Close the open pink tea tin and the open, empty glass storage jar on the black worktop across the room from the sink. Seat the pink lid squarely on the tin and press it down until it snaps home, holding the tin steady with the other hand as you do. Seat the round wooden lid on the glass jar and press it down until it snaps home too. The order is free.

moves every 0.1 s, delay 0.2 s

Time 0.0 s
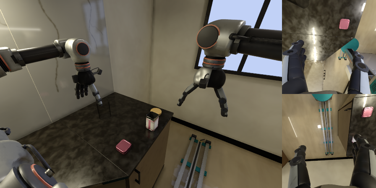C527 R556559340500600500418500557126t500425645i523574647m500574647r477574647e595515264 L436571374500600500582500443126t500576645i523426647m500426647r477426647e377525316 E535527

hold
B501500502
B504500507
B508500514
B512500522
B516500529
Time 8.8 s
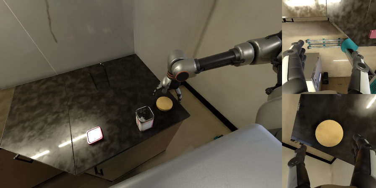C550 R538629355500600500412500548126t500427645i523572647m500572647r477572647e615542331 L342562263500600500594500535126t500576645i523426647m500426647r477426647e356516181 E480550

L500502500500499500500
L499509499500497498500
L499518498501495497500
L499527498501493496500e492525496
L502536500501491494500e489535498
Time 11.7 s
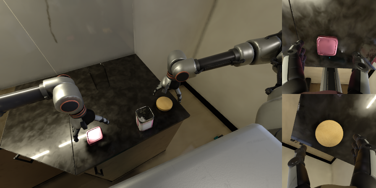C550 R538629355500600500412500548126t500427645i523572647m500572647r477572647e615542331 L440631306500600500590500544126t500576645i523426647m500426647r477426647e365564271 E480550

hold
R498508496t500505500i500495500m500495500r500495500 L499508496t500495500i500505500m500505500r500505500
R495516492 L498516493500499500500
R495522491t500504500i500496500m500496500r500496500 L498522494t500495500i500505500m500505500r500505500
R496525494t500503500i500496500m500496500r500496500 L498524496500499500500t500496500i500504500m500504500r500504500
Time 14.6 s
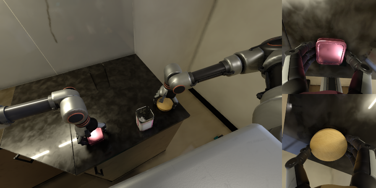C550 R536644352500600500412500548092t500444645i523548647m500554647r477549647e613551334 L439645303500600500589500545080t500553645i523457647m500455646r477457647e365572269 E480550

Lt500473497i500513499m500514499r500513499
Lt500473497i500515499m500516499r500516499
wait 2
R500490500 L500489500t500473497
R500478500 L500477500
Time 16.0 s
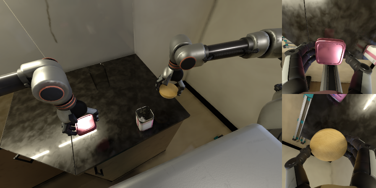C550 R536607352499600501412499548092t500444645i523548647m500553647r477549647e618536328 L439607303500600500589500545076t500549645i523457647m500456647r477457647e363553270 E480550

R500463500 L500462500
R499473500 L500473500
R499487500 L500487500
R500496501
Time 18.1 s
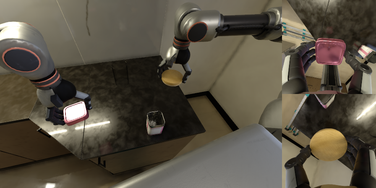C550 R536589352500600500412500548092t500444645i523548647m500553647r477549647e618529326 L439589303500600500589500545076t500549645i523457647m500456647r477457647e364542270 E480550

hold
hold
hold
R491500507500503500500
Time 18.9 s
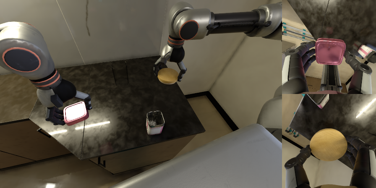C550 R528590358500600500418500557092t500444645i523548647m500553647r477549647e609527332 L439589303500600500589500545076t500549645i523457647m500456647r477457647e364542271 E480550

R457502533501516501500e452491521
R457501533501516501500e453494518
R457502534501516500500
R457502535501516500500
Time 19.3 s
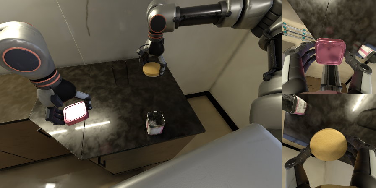C550 R509590373500600499434501575092t500444645i523548647m500553647r477549647e589523341 L439589303500600500589500545076t500549645i523457647m500456647r477457647e364542271 E480550

R456502534501516501500
R456502534501516501500
R457502534501516500500e443504504
R458502534501516500500
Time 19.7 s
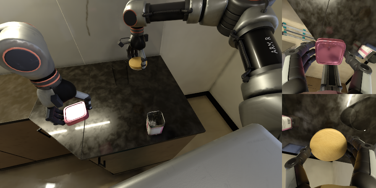C550 R490591388500600499454501589092t500444645i523548647m500553647r477549647e565526347 L439589303500600500589500545076t500549645i523457647m500456647r477457647e364542270 E480550

R459501533502515500500
R467501526502512500500
R477501518502509501500
R489500509
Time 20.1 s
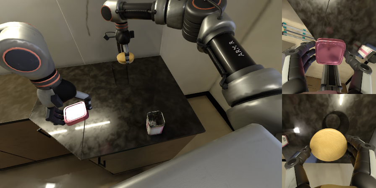C550 R473592401501600499474501597092t500444645i523548647m500553647r477549647e539531346 L439589303500600500589500545076t500549645i523457647m500456647r477457647e365542270 E480550

R498499503501501500500
hold
hold
R494507499
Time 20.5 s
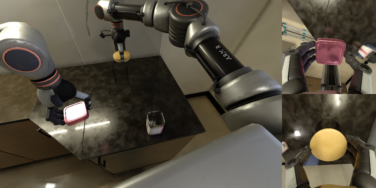C550 R470592403500600500478500598092t500444645i523548647m500553647r477549647e533532345 L439589303500600500589500545076t500549645i523457647m500456647r477457647e364542270 E480550

R488514497
R486516496
R488514497
R493512498
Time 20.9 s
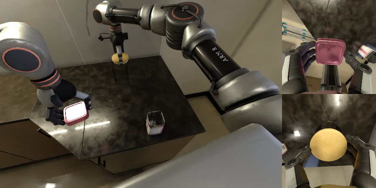C550 R466597402500600500478500598092t500444645i523548647m500553647r477549647e530535345 L439589303500600500589500545076t500549645i523457647m500456647r477457647e364542270 E480550

R498510500
R500508500
R500507500
R500506500
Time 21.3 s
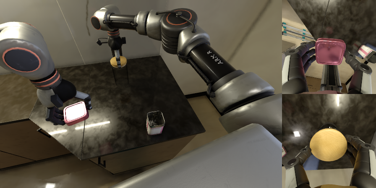C550 R464602402500600500478500598092t500444645i523548647m500553647r477549647e528538344 L439589303500600500589500545076t500549645i523457647m500456647r477457647e364542270 E480550

R500506500e500499499
hold
hold
hold
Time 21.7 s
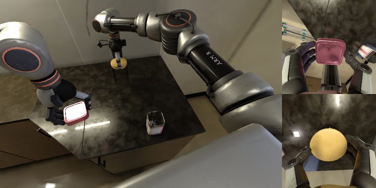C550 R465604402500600500478500598092t500444645i523548647m500553647r477549647e528538344 L439589303500600500589500545076t500549645i523457647m500456647r477457647e364542270 E480550

hold
R500503500
R499507500
R500508500
R500509500
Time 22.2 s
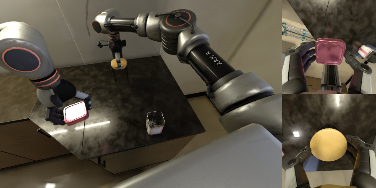C550 R464605402500600500478500598092t500443644i523548646m500553647r477548646e528539345 L439589303500600500589500545076t500549645i523457647m500456647r477457647e364542271 E480550

hold
R500508500
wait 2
R500504500
R500501500
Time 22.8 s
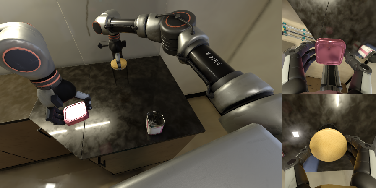C550 R464605402500600501478499598092t500443644i523548646m500553647r477548646e528539345 L439589303500600500589500545076t500549645i523457647m500456647r477457647e364542271 E480550

R500499500
R500498500
hold
R500498499
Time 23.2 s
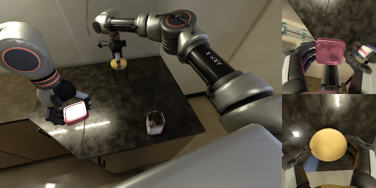C550 R464605402500600500478500598092t500443644i523548646m500553647r477548646e528539344 L439589303500600500589500545076t500549645i523457647m500456647r477457647e364542270 E480550

hold
R500498500t500529499i500484499m500487500r500484499
hold
hold
R500499499t500522501i500488500m500490501r500488500
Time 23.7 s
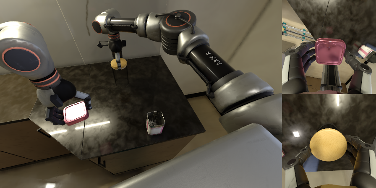C550 R464605402500600500478500598092t500443644i523548646m500553647r477548646e528539344 L439589303500600500589500545076t500549645i523457647m500456647r477457647e364542270 E480550

R500500499t500507501i500496500m500497500r500496500
Rt500499500i500501500m500501500r500501500
R500498500t500499500i500501500m500501500r500501500
R501489500t500499500i500502500m500502500r500502500
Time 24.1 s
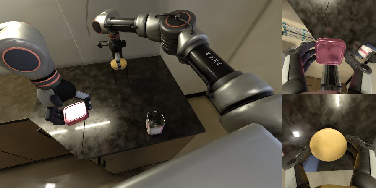C550 R464605402500600500478500598095t500442644i523549647m500554647r477549646e528539345 L439589303500600500589500545076t500549645i523457647m500456647r477457647e364542270 E480550

R503480498500500501500t500499500i500502500m500503500r500502500
R516478488498500506500t500496500i500507500m500506500r500507500
R530482476496499511500t500493500i500513500m500510500r500512500e573477511
R541489469495498514500t500491500i500516500m500514500r500515500
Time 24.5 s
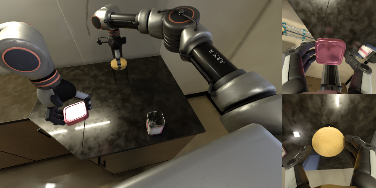C550 R469597398494600499478500598103t500438644i523554647m500559647r477554647e537534346 L439589303500600500589500545076t500549645i523457647m500456647r477457647e365542270 E480550

R545495466495498515500t500487501i500513501m500509501r500513501
R543497464494499515500t500491501m500506500
R542498464494499515500i500507500m500504500r500507500e578506488
R542498465494498516500t500498499e575510482
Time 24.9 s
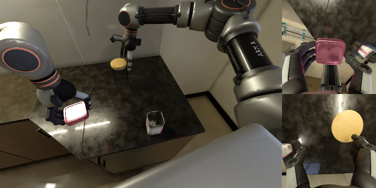C550 R484595385476597494476500597126t500426645i523569647m500571647r477569647e573531347 L439589303500600500589500545076t500549645i523457647m500456647r477457647e364542270 E480550

R543499465494498516500i500503499e571515477
R543501464494498516500t500499500e567519472
R542505464494498516500e563521467
R540510463494498516500
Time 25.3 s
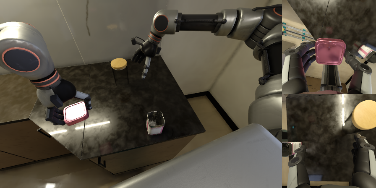C550 R502594370454588486473501596126t500425645i523574647m500574647r477574647e604536337 L439589303500600500589500545076t500549645i523457647m500456647r477457647e364542270 E480550

R537516462494498516500
R534523463494498516500
R531529464494498516500
R527533465494498516500
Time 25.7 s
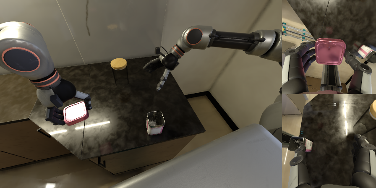C550 R518600354435573479471501596126t500424645i523574646m500574647r477574647e628547320 L439589303500600500589500545076t500549645i523457647m500456647r477457647e364542270 E480550

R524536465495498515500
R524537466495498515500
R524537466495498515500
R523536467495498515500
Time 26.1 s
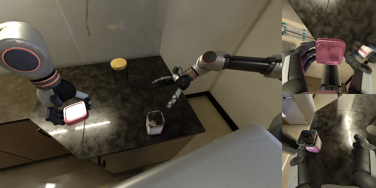C550 R529615338420554473468501595126t500424645i523574646m500574647r477574647e639554305 L439589303500600500589500545076t500549645i523457647m500456647r477457647e364542270 E480550

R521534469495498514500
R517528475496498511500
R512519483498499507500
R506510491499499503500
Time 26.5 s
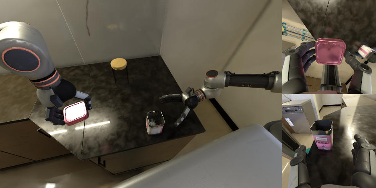C550 R538630324411533468466500594126t500424645i523574646m500574647r477574647e641557300 L439589303500600500589500545076t500549645i523457647m500456647r477457647e364542270 E480550

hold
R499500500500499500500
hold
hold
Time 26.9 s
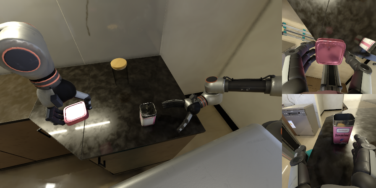C550 R539631322411531467465500594126t500424645i523574646m500574647r477574647e641558301 L439589303500600500589500545076t500549645i523457647m500456647r477457647e364542270 E480550

R495500493500502500500
R489500489500505500500
R485500506500507500500
R483499528500508500500
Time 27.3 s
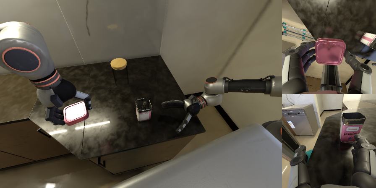C550 R536631320409531471470500595126t500424645i523574646m500574647r477574647e642558300 L439589303500600500589500545076t500549645i523457647m500456647r477457647e364542270 E480550

R486500532500506500500
R491500523500504500500
R496500511
hold
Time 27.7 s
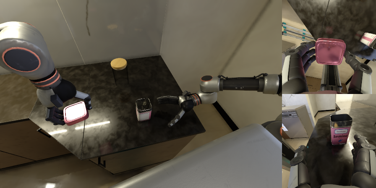C550 R531631331408531478477500597126t500425645i523574646m500574647r477574647e638559305 L439589303500600500589500545076t500549645i523457647m500456647r477457647e364542270 E480550

hold
R500500500
R498500501500501500500t500503500i500497500m500497500r500497500 L501501501500499500500
R491501503500502500500t500508500i500491500m500492500r500492500 L510501504500495500500
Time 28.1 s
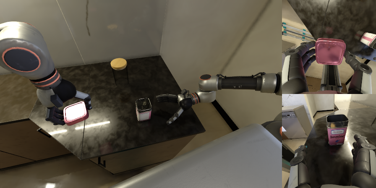C550 R530631332407531478477500597126t500425645i523574646m500574647r477574647e638560306 L439589303500600500589500545076t500549645i523457647m500456647r477457647e364542270 E480550

R483504505500504500500t500511500i500488500m500489500r500489500 L521502509500490500500
R473507507500506500500t500510499i500489500m500490499r500490499 L534504515500484500500
R466509508500507500500t500508499i500489500m500490499r500490499e488517514 L544506520500479500500
R465509504500505500500t500507500i500489500m500489500r500490500e486522513 L548506522500477500500
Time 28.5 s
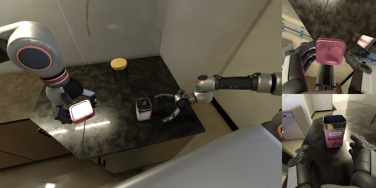C550 R523632334406531483483500598109t500435646i523561647m500562647r477562647e635563310 L448590307500600500581500558076t500549645i523457647m500456647r477457647e371542278 E480550

R468509499t500506500i500489500m500488500r500488500e486521512 L548506521501476500500
R473508497t500507500i500488500m500488500r500488500e488517510 L548505520501476500500
R480506497t500508500i500488500m500488500r500489500e490514507 L549505520501476499500
R489504498t500508499i500488500m500488500r500488500 L549506521501476499500
